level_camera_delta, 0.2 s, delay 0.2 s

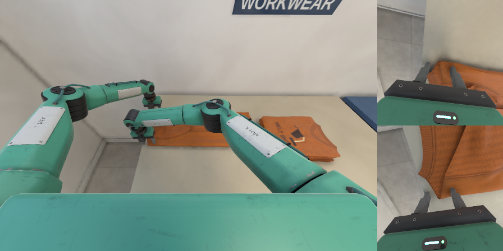R -232 649 368, 8 100 -1, 100 -8 0, 53. L -225 647 608, 8 100 0, 100 -8 -1, 53. Base. Head 0 53. Camera 668, 0 80 60, 100 0 0

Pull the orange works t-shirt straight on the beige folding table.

R500505500500500500500 L500506500 B500500500 E500500
